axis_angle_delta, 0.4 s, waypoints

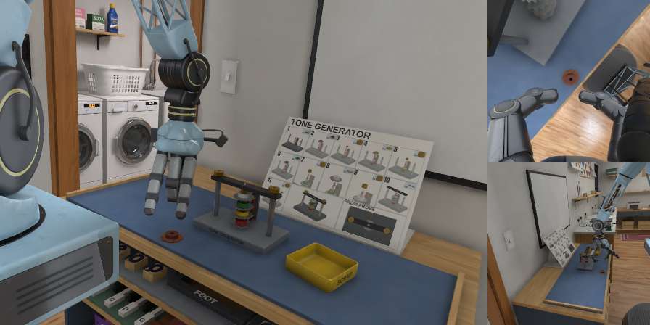R 498 71 109, -3 -2 -100, -87 -50 3, 34, tips 0 -30 158, 30 122 159, 0 27 160, -30 125 157. Camera -99 -438 411, 84 48 -26, 52 -85 9

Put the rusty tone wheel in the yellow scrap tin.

position: -1.3 0.1 -5.9; rotation: 0.45 -0.89 -0.01 1.8; gripper: 3.4; thumb: 0.0 0.0 0.0; index: 0.0 0.3 -0.3; middle: 0.0 0.0 0.0
